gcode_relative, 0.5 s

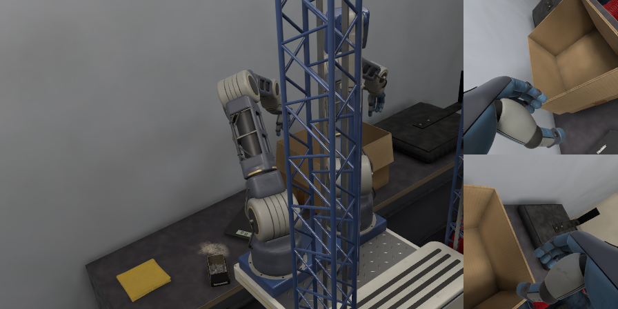R 587 -661 339, 3 12 -99, 43 -89 -10, 44, tips 13 12 104, 18 67 105, 3 68 105, -10 68 102. L 670 -269 371, 0 11 -99, -42 90 10, 44, tips 13 -11 105, 18 -67 105, 3 -68 105, -10 -68 102. Camera -673 760 1242, 75 -45 -49, -56 -82 -11

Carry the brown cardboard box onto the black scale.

T1 G91 G1 X48.6 Y-41.7 Z-39.2 A1.7 B-0.4 C-18.4 S43.6
T2 G91 G1 X7.6 Y-54.7 Z-60.9 A1.9 B0.2 C-18.2 S44.2
